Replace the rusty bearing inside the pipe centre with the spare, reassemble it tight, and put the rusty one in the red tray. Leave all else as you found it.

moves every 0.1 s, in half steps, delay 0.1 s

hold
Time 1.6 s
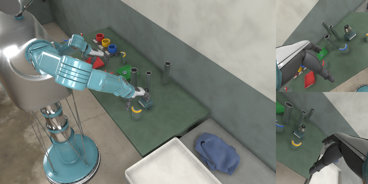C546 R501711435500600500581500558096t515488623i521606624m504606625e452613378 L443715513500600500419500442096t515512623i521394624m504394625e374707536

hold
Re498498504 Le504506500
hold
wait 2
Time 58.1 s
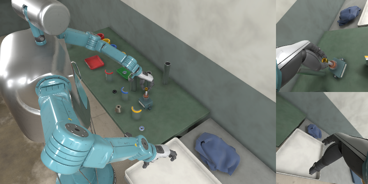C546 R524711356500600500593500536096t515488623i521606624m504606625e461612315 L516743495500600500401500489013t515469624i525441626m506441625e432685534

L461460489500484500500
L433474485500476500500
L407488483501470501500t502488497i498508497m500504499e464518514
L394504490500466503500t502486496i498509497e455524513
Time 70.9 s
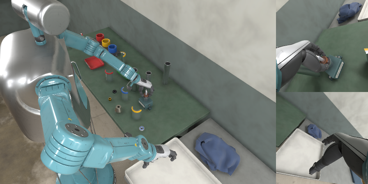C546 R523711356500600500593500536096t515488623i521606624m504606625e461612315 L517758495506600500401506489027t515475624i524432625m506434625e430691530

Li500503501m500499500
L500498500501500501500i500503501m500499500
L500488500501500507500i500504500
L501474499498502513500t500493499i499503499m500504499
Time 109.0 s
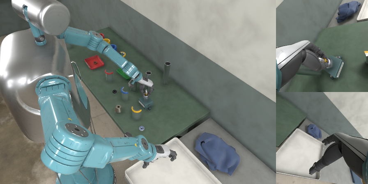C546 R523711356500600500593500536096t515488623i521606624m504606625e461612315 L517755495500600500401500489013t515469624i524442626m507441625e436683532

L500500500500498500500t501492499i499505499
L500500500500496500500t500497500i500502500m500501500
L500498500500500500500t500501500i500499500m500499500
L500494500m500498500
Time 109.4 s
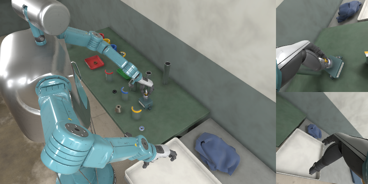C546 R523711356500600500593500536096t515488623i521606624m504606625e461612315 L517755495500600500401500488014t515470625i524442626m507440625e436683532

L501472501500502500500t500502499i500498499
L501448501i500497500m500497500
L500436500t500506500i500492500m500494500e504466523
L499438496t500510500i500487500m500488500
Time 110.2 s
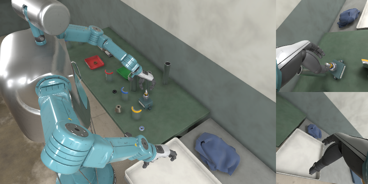C546 R523711357500600500593500536096t515488623i521606624m504606625e461612315 L516740489500600500401500489041t515481624i524425626m507426625e438678534

L486518406
L486524406e524522443
L485532409e522522438
L487536410e516526434
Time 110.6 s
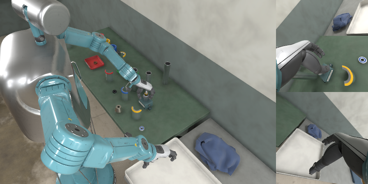C546 R523711356500600500593500536096t515488623i521606624m504606625e461612315 L513743472500600500401500489042t515482624i524425626m507425625e442682525

L487544413
L486552418
L488562430
L491570441
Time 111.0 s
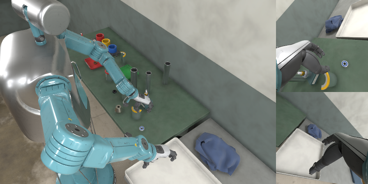C546 R523711356500600500593500536096t515488623i521606624m504606625e461612315 L510754451500600500401500489042t515482624i524425626m507425625e445690506

L495566461
L495556480e481528458
L497544494e482522473
L499532499
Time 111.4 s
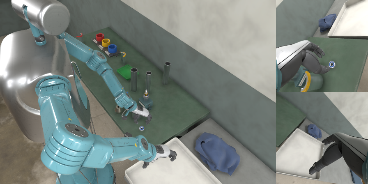C546 R524711356500600500593500536096t515488623i521606624m504606625e461612315 L509766444500600500401500489042t515482624i524425626m507425625e442694497

L501518501
L500510500
L500504500
hold
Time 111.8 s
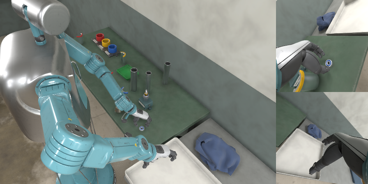C546 R524711356500600500593500536096t515488623i521606624m504606625e461612315 L509771444500600500401500489042t515482624i524425626m507425625e441696495

L500500500
hold
L501502501
L503514503
L504528504
L501534504
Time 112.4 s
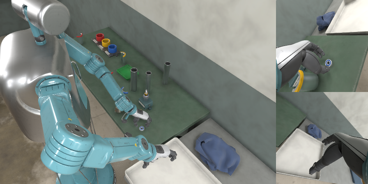C546 R523711356500600500593500536096t515488623i521606624m504606625e461612315 L509772444500600500401500489042t515482624i524425626m507425625e441697494

L500532503
L500522500
L500512500
hold
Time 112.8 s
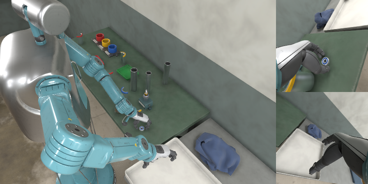C546 R523711356500600500593500536096t515488623i521606624m504606625e461612315 L510778445500600500401500489042t515482624i524425626m507425625e440698490

L500502500
hold
hold
L500502500t500495500i500505500m500504500
L501504501
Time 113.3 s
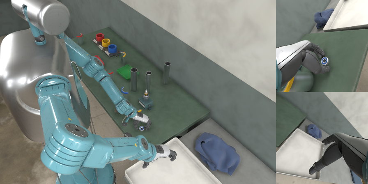C546 R523711356500600500593500536096t515488623i521606624m504606625e461612315 L510779445500600500401500489042t515482624i524425626m507425625e439698489

Li500506500m500504500
Lt500496500i500506499m500504500
Lt500496500i500506499m500504500
Li500505500m500504500
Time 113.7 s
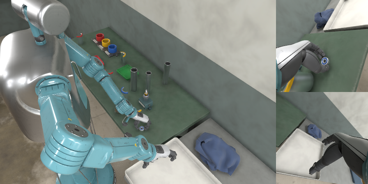C546 R523711356500600500593500536096t515488623i521606624m504606625e461612315 L510779445500600500401500489032t515478624i524431625m507430625e439698489

Lt501496500i500504500m500504500
Lt501495500i500504500m500504500
Li500505500m500504500
Lt501497500m500504500
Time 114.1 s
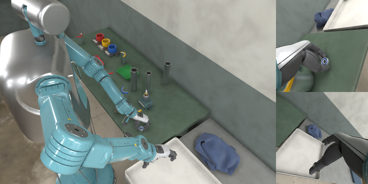C546 R523711356500600500593500536096t515488623i521606624m504606625e461612315 L510779445500600500401500489026t515477625i524437625m507435625e440698489

Li499500500m499500500
Lt501493498i499501499m499501499
Lt501490498i499502499m500502499
hold
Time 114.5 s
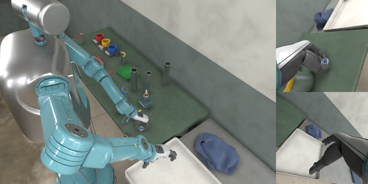C546 R523711356500600500593500536096t515488623i521606624m504606625e461612315 L510779445500600500401500489025t515476624i523437625m506436625e440698489

L500496500i500504499m500503499
L500486500
L500476500
L500472503t500493499
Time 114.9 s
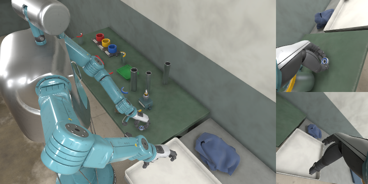C546 R524711356500600500593500536096t515488623i521606624m504606625e461612315 L510776445500600500401500489023t515475624i524437625m506436625e440698491

L505456509
L513438515e519478542
L524426533
L531422550
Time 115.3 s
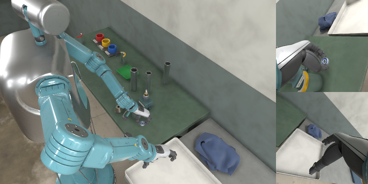C546 R523711356500600500593500536096t515488623i521606624m504606625e461612315 L512764448501600500401501489023t515475625i524437625m506436625e443694500

L535424563
L534430571
L528438580
L522444585e499462568
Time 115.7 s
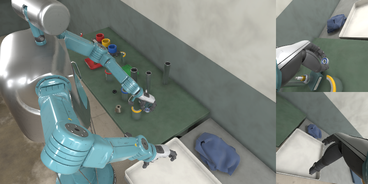C546 R523711356500600500593500536096t515488623i521606624m504606625e461612315 L519751461500600500401500489023t515475625i524437625m506436625e445689510

L513448590
L503452594
L490462594
L483470593
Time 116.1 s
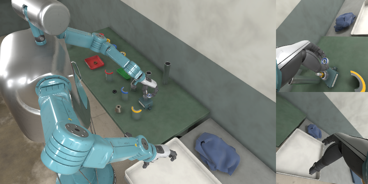C546 R524711356500600500593500536096t515488623i521606624m504606625e461612315 L521740481500600500401500489023t515475625i524437625m506436625e442681525

L480486574e469480555
L484502552
L491510526
L497512508
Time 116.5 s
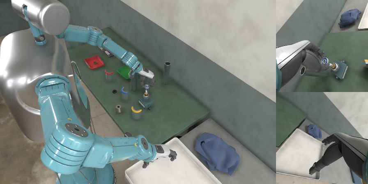C546 R523711357500600500593500536096t515488623i521606624m504606625e461612315 L517738495500600500401500489023t515475625i524437625m506436625e435678537

L500510500
L499508499
hold
L500502500
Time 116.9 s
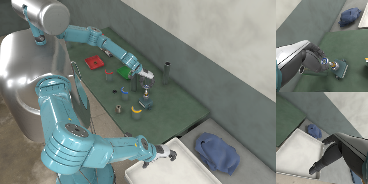C546 R523711356500600500593500536096t515488623i521606624m504606625e461612315 L517740495500600500401500489023t515475625i524437625m506436625e435679537

hold
hold
L501514499
L503528497
L502526496
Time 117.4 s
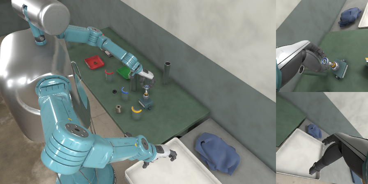C546 R523711356500600500593500536096t515488623i521606624m504606625e461612315 L517741495500600500401500489023t515475625i524437625m506436625e435679536

L501516499
L500514500
L500514500
L500512500
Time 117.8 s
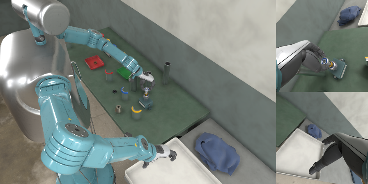C546 R523711356500600500593500536096t515488623i521606624m504606625e461612315 L517746495500600500401500489023t515475625i524437625m506436625e435681534

L500512500
L500514500
L500512500
L500508500t499493498i499504499
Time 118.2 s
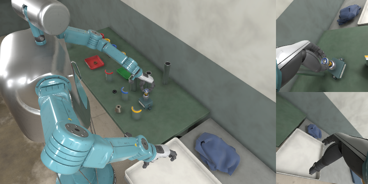C546 R523711356500600500593500536096t515488623i521606624m504606625e461612315 L517748495500600500401500489023t515475625i524437625m506436625e435682534

hold
hold
hold
L500502500500498500500t501494499i499502499m500502499
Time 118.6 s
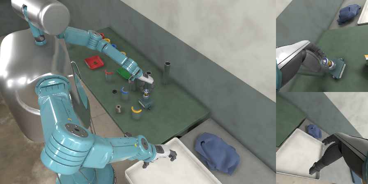C546 R523711356500600500593500536096t515488623i521606624m504606625e461612315 L517749495500600500401500489023t513475624i524438625m506436625e435683533

L500500500t500498500i500501500m500501500
Lt500501500i500499500m500499500
L499496501500502500500t500501500i500499500m500499500
L497486503500502494500t500502500i500498500m500498500
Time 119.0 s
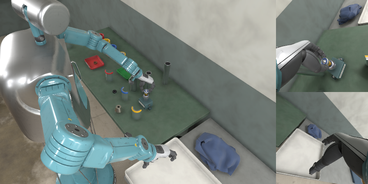C546 R523711356500600500593500536096t515488623i521606624m504606625e461612315 L517749495500600500401500488025t513476624i524437625m506435625e435683533

L494476503501502489500t500503500i500498500m500497500
L494482503500500492500i500495500m500495500
Lt501501500i500494500
Lt502499500m500497500
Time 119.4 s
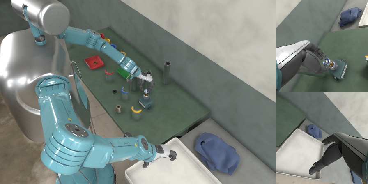C546 R523711357500600500593500536096t515488623i521606624m504606625e461612315 L516745495505600501401505489031t513479624i524434625m506432625e432683536

hold
Lt501496500i500503500m500502500
Lt500491500i500509500m500508500
Lt500498500i500501500m500501500
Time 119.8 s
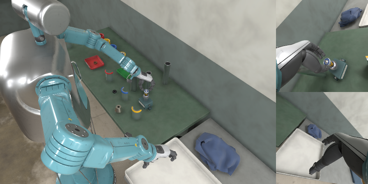C546 R524711356500600500593500536096t515488623i521606624m504606625e461612315 L516745495505600501401505489033t515477624i524430625m506429625e432683536

Lt501494499i500502499m500502499
Lt500497500i500504500m500503500
Li500504500
Lt500498501i500504501
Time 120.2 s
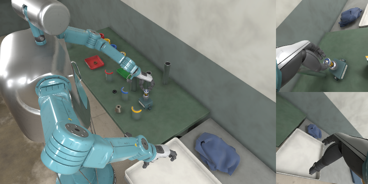C546 R524711356500600500593500536096t515488623i521606624m504606625e461612315 L516745495505600501401505489021t515471624i524435625m506434625e432683536

Lt500497500i500503500m500504500
Lt500497499m500502499
Lt500498500m500502500
Lt500498500i500502500
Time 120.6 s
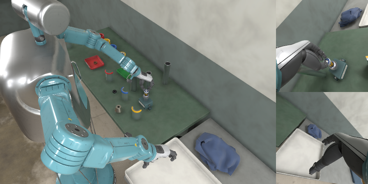C546 R523711356500600500593500536096t515488623i521606624m504606625e461612315 L516745495505600501401506489013t515467624i524440625m506439625e432683536

Lt500494499i499504499m500502500
Lt500499500i500501500m501500500
Lt500501500i500499500m500501500
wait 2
L500506500
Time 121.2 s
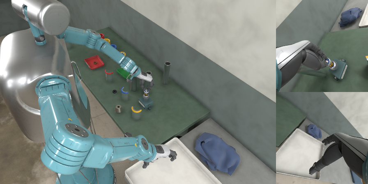C546 R523711356500600500593500536096t515488623i521606624m504606625e461612315 L516745495505600501401506489010t515466624i524441625m506440625e432683536

L500512500
L499516499
L497516500
L497520500500500500500m500499501
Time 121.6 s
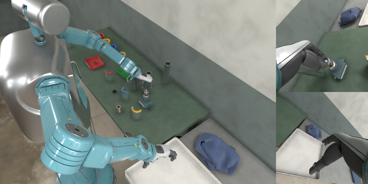C546 R523711356500600500593500536096t515488623i521606624m504606625e461612315 L517746495506600501401506489011t515466624i524440625m506441625e432683535

L497526500
L497528500m500498501
L497526500
L497520500t501500501m501497502
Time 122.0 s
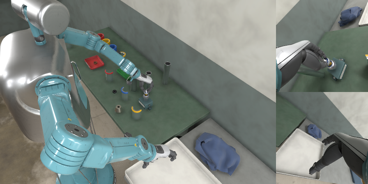C546 R523711356500600500593500536096t515488623i521606624m504606625e461613315 L517749495506600500401506489011t515466624i524440625m506441625e432685535

Li500499500
hold
Lm500497502
L497518500m500496502
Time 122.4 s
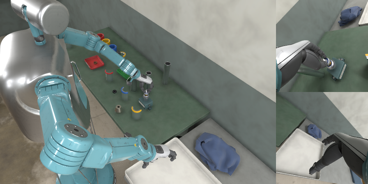C546 R523711356500600500593500536096t515488623i521606624m504606625e461613315 L516750495506600501401506489010t515466625i524440625m507441625e432685534

L496524501500500503500
L494530500500500506500i500501500e503502495
L493532501500500500500
L493532501502500493500t501502500m500496502
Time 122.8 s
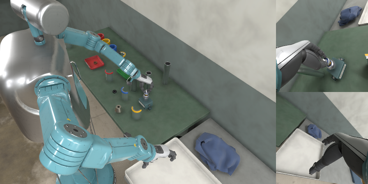C546 R523711356500600500593500536096t515488623i521606624m504606625e461612315 L516750495506600500401506489010t515465624i524440625m506441625e432684534

hold
Lm501496502
L497532503499500501500t502503501
hold
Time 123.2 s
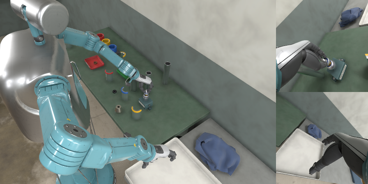C546 R523711356500600500593500536096t515488623i521606624m504606625e461613315 L516750495510599501401510489010t514465623i524440625m506440625e431685535

Lt502500500i500502499m500500501
L496530501t502495499i499504499m500503499
L497520503500500506500t502490497i499506498m499505498
L500508503501500510500
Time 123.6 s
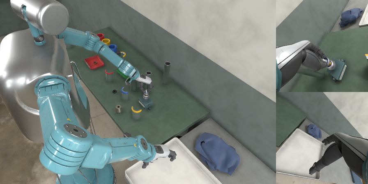C546 R523711356500600500593500536096t515488623i521606624m504606625e461613315 L516750495509600500401509489009t514465623i524440625m506442624e431685535

L504500504499500514500i499506498
L505488503499500514500
L503466503500500508500t502492498i499505499m501500500
L503452500500500503500t501499500i500500501m500498501
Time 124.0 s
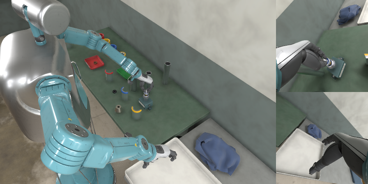C546 R523711356500600500593500536096t515488623i521606624m504606625e461612315 L516748495501600500401501490002t515462623i523444624m506445623e433683534

L503460500
L503480500t499507502i500495501m500496502
Lt499506502
L500498500
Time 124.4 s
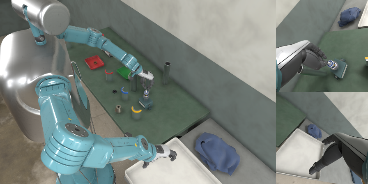C546 R524711356500600500593500536096t515488623i521606624m504606625e461612315 L517741495500600500401500489006t515463623i523442625m506441625e434680536

hold
hold
L489486497500498500500t500503500i500498500m500497500e498490510
L471474491500496500500t500508500i500492500m500492500
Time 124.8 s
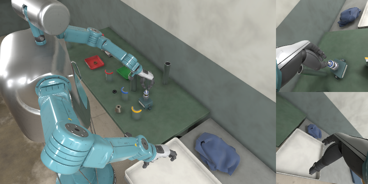C546 R523711356500600500593500536096t515488623i521606624m504606625e461612315 L516741495500600500401500489011t515466624i523440625m506440625e434680536

L443482481500494500500t500514500i500487500m500487500
L419502473499492501500t500517500i500483500m500483500
L407520468500492500500t500518500i500482500m500482500
L404532468501490501500t500517500i500484500m500484500e460530506
